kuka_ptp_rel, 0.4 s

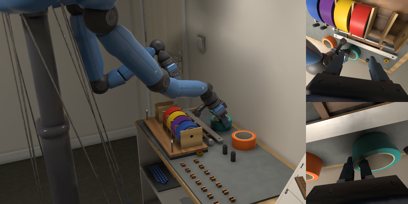R joints -26 34 39 -18 -49 36, 664 11 45, 48 -2 -87, 3 100 0, 20. L joints -1 1 120 19 -99 10, 488 135 217, 33 -33 -88, 3 94 -34, 66. Torso joints 830. Base. Camera -152 -1403 814, 29 88 -37, 94 -33 -7

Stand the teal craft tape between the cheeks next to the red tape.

R: PTP_REL {A1 0.01, A2 -4.46, A3 13.82, A4 3.28, A5 -8.34, A6 -3.36}
R: GRIP(0.0)
L: PTP_REL {A1 -0.06, A2 -0.13, A3 0.24, A4 -0.04, A5 -0.04, A6 0.06}
